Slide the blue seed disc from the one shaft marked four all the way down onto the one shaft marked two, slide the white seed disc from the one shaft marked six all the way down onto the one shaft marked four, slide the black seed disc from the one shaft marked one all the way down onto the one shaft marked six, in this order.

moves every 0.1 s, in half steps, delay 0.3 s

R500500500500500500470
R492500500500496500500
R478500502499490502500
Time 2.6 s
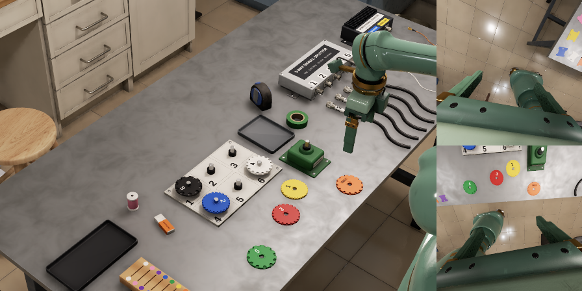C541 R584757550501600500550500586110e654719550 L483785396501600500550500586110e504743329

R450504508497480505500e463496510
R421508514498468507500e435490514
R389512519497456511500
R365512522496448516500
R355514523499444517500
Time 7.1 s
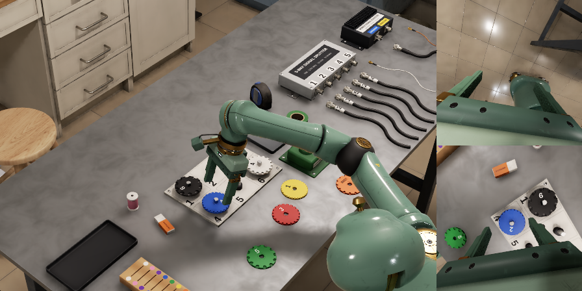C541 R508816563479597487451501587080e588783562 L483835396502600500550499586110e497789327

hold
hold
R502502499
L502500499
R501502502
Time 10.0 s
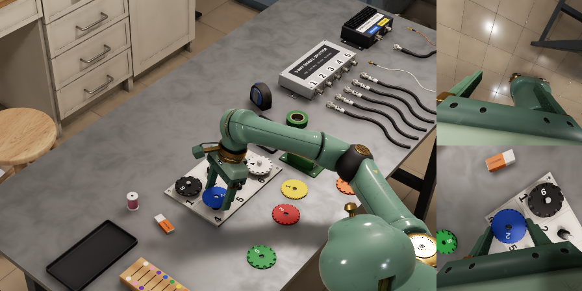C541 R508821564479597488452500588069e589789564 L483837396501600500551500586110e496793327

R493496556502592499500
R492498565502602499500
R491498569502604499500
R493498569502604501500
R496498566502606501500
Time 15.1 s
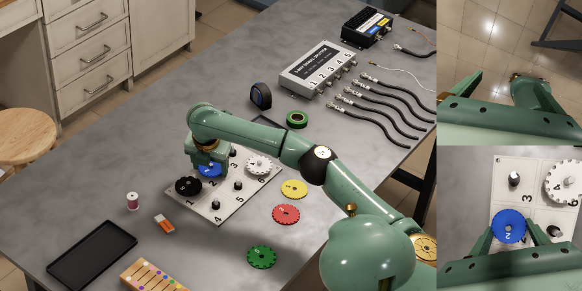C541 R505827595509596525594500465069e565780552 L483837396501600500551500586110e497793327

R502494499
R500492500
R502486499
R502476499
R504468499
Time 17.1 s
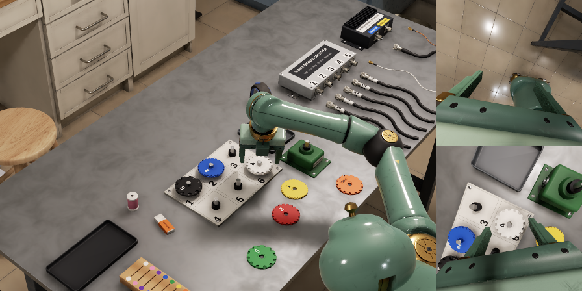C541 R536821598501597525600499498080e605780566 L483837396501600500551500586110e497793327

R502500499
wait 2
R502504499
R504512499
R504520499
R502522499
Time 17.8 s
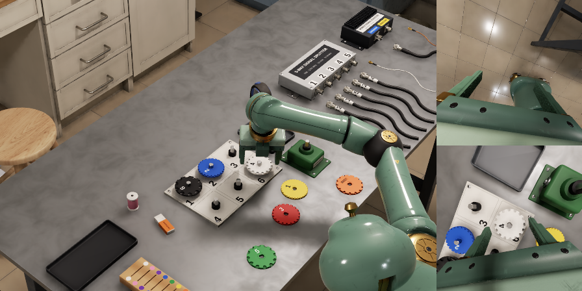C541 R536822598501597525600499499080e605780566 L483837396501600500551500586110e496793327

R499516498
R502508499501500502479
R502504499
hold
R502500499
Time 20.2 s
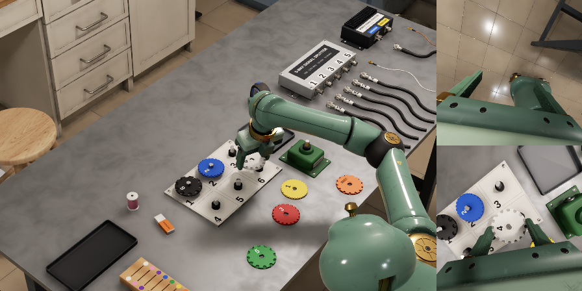C541 R530818592488597521583498556069e606782566 L483837396501600500551500586110e497793327

R454500440498386501500
R457498444500388500500
R462500448500388500500
R470500454500388500500
R479500462500388500500
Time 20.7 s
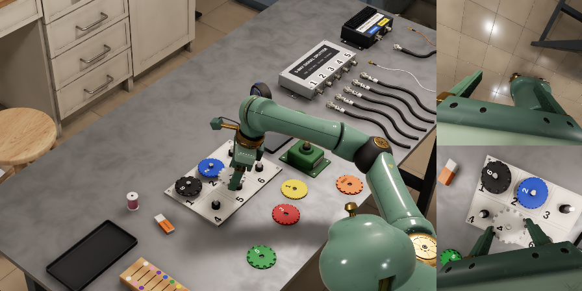C541 R517818577476597499496500600069e598785566 L483837396501600500551500586110e497793327

R485502469500390500500
R490506478500398500500
R496508485500410500500
R500510492500430500500
R501508496500450500500
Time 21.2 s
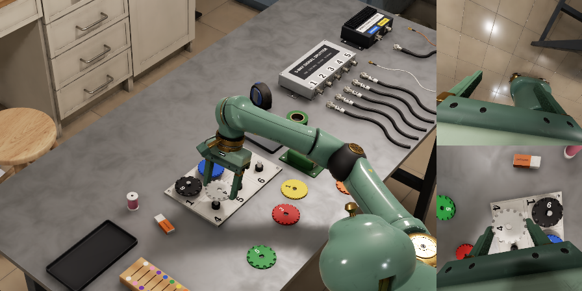C541 R510818566489597478413501550069e583788562 L483837396501600500551500586110e497793327

R502506499500472500500e488494495
R502504501500488500500
hold
R502500499500500500500
hold
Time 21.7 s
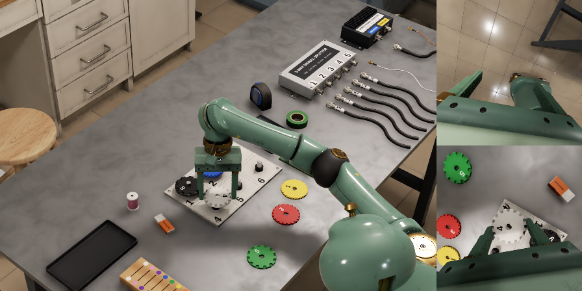C541 R509821564503597475400501494069e574788558 L483837396501600500551500586110e496793327

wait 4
R500498500
R498500501
R496500501501498502500
R496500501
R496502501
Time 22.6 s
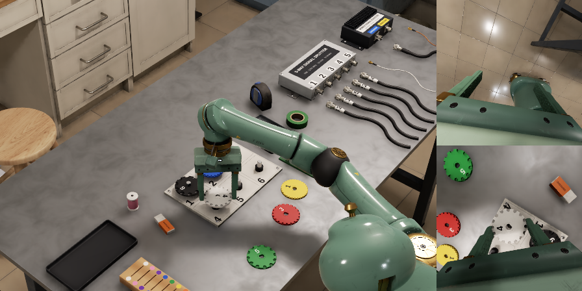C541 R509821564503597475400501493069e574787558 L483837396501600500551500586110e496793327

R498506501
R500508500
R502508499
R502508499
R502510499
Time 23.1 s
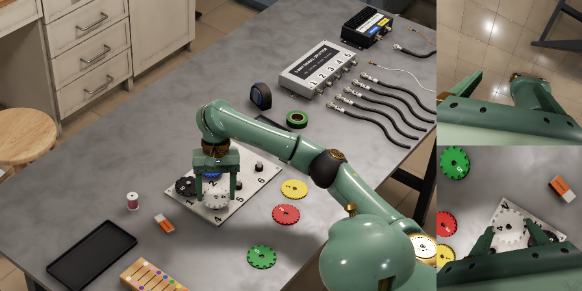C541 R508822564503597475400501492069e573788557 L483837396501600500551500586110e496793327

R502510499
R502510499
R502510499
R500510500
R500508500
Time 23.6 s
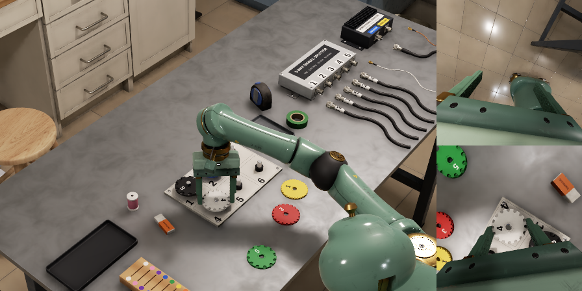C541 R508825564502597475400500492069e573790558 L483837396501600500551500586110e496793327

hold
hold
R502502499500500500511
hold
hold
R501496498
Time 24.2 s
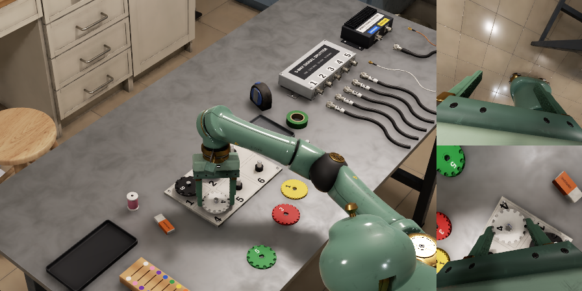C541 R508826564502597475400501492069e573791557 L483837396501600500551500586110e496793327

R501492498
R500486500
R500478500
R498472501
R491468507508504498500
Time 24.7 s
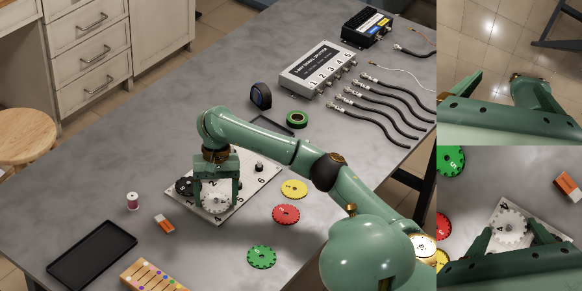C541 R508826564502597475400500492080e574791558 L483837396501600500551500586110e496793327

R478470519516508498500
R456478535528514496500
R439488549538518495500
R436498552543520496500
R445506547546520499500
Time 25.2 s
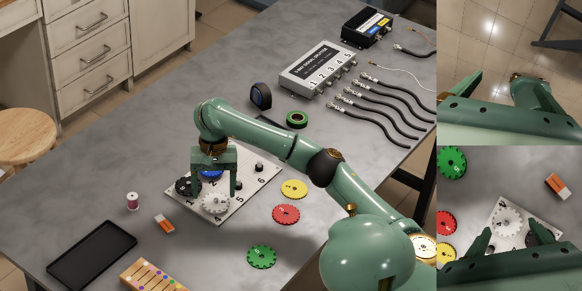C541 R506820566503598480400502495080e570786556 L483837396501600500551500586110e496793327

R462510536544518502500
R478510525540516501500
R492508515527510501500
R497506505513504502500
R501504502
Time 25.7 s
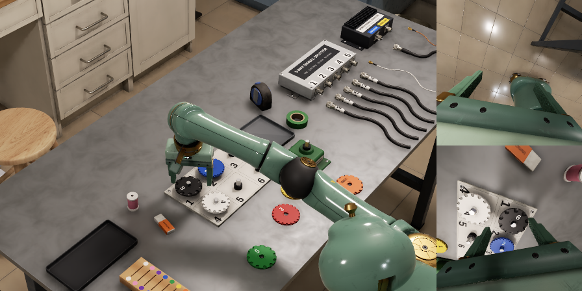C541 R492820578505599514401503513080e554781542 L483837396501600500551500586110e496793327

hold
hold
hold
R502504499502500499500
R502512501
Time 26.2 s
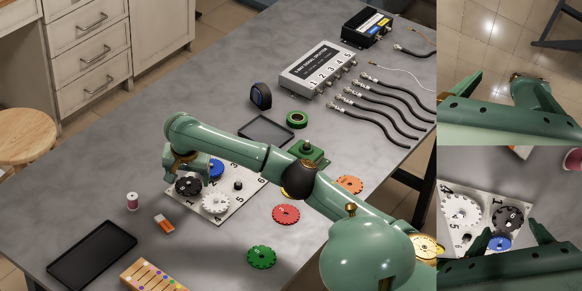C541 R490822580505597526402500518080e555784544 L483837396501600500551500586110e497793327

R502520501
R502520499
R502516499501502502500
R500510500501502502479
R500504500500500500500
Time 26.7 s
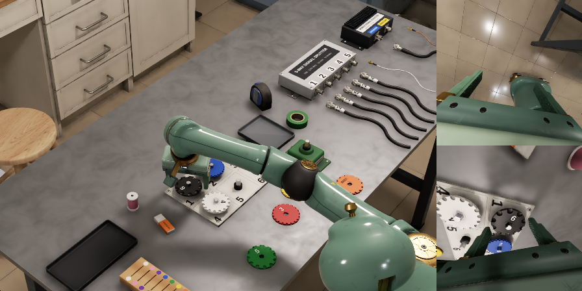C541 R491825580505596526402500518080e556785544 L483837396501600500551500586110e496793327

hold
hold
R502498499
hold
hold
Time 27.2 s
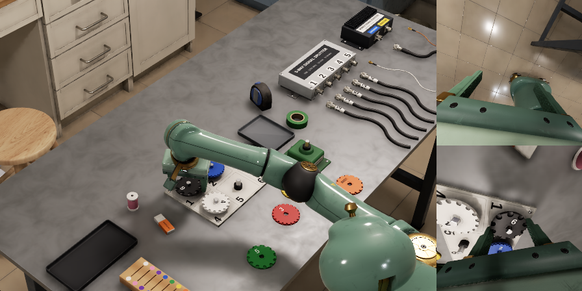C541 R491827580505596527402500518069e556787545 L483837396501600500551500586110e496793327

R500494500
R500490500
R502484499
R502478499
R502476499
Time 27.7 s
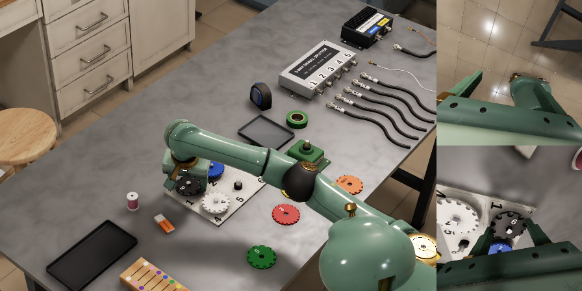C541 R491826580505596526402500518069e556787545 L483837396501600500551500586110e497793327

R502474499500498500500
R509476504500490500500
R524476510500478500500e536496531
R557482525500456500500e581508566
R590488539500436500500
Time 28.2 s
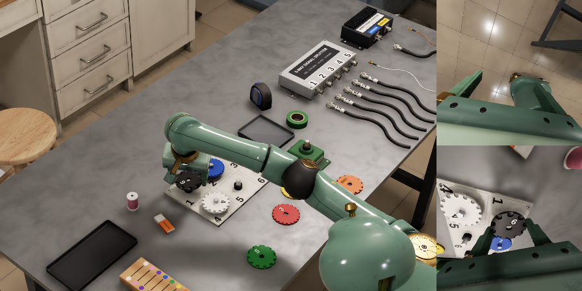C541 R491821580504596527401500517069e556784544 L483837396501600500551500586110e496793327

R618494549498424499500
R629498552498418499500
R626502549498414499500
R617504544499414498500
R593506534499416496500
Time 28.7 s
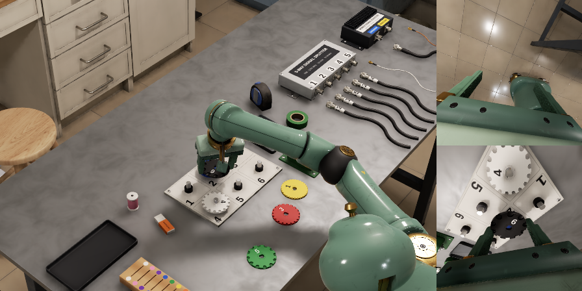C541 R511818589491596526405500467069e579788560 L483837396501600500551500586110e497793327

R567508524499418498500
R541510513498428499500
R520508505498444501500
R508506500500466500500
R502504499500484500500
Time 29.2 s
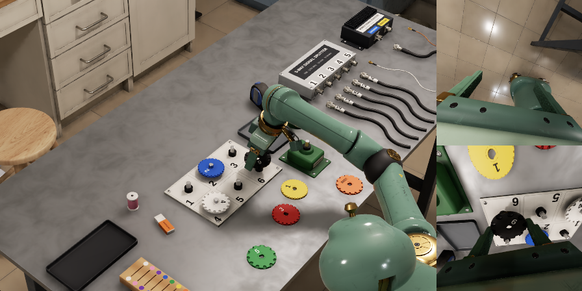C541 R535819598477597512454500411069e607795567 L483837396501600500551500586110e497793327

R502502499
hold
hold
hold
hold
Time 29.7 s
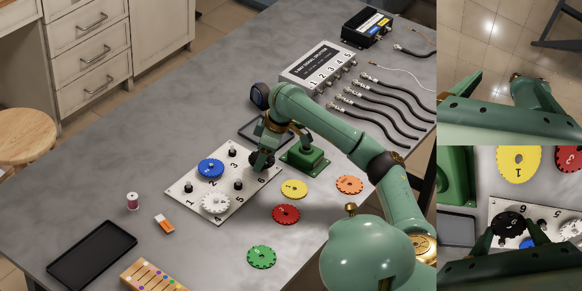C541 R536821598476597506474499403069e609797567 L483837396501600500551500586110e496793327

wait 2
R500500500
R497500503
R495500504502500501500
R495500504
R497504503502500501500
R499506502
R500506500
R502506499
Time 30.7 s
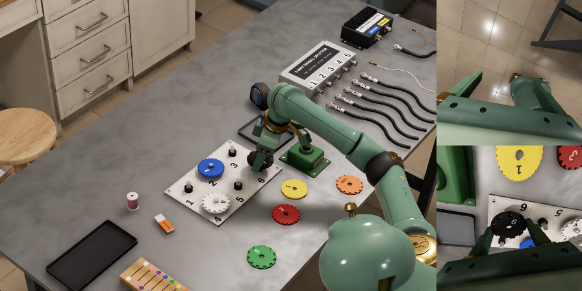C541 R535821599475597507474500403069e609797567 L483837396501600500551500586110e496793327

R502508499
R502510499
R500510500
R500508500
R499508498
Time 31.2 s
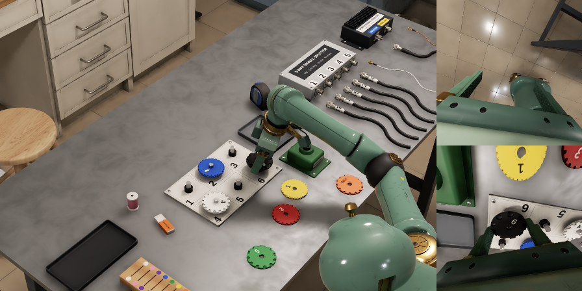C541 R535823599475596507474501403069e609798566 L483837396501600500551500586110e496793327

R500510500
R500508500
R502508499
R500506500
hold
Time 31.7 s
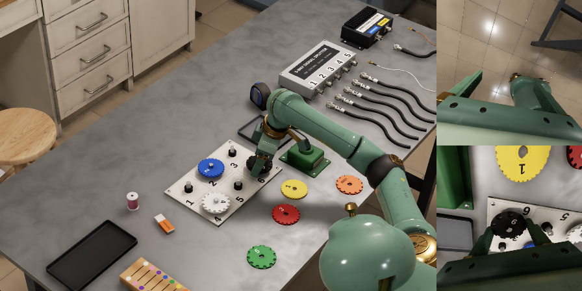C541 R535826599475597507474501403069e610799566 L483837396501600500551500586110e496793327

hold
R500502500500500500511
hold
R500500500
R501496498
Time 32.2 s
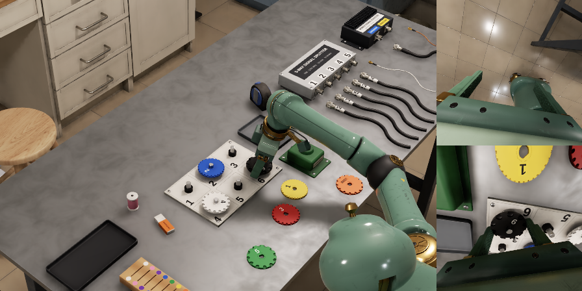C541 R535827599475596507474501403069e610800566 L483837396501600500551500586110e497793327

R501488498
R502480499
R500468500
R502458499
R508448491
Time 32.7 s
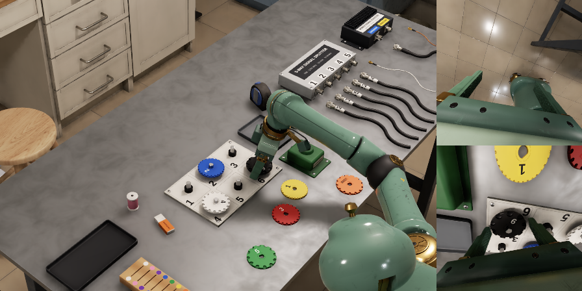C541 R535826599475596507474500403080e610800566 L483837396501600500551500586110e496793327

R514444484
R521446473
R526452468
R525462470
R521474477
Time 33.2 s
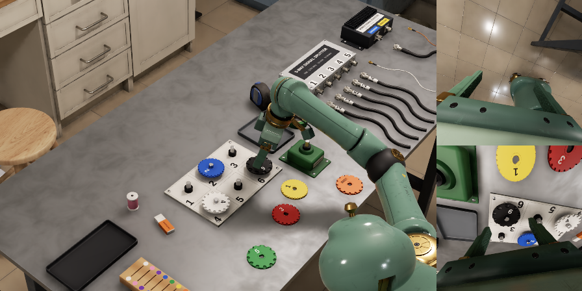C541 R537814597475596508474501403080e609795567 L483837396501600500551500586110e496793327

R511488488
R505496496
hold
hold
hold
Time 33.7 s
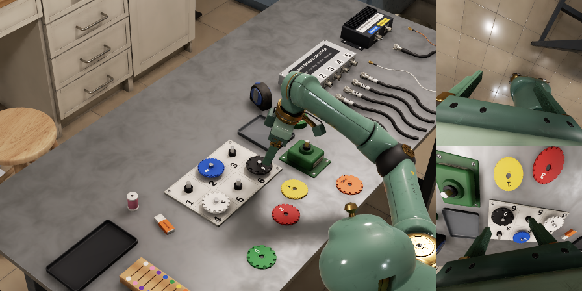C541 R541807591475596508474501403080e614791567 L483837396501600500551500586110e496793327

hold
hold
hold
hold
hold
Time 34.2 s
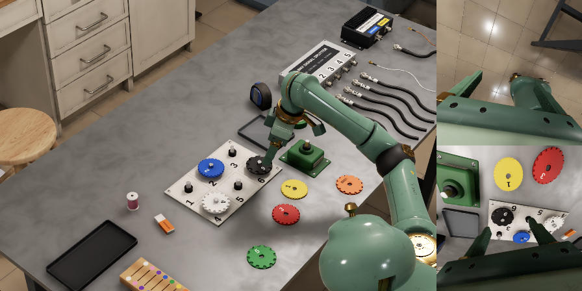C541 R541807591475597507474501403080e614791567 L483837396501600500551500586110e496793327

hold
hold
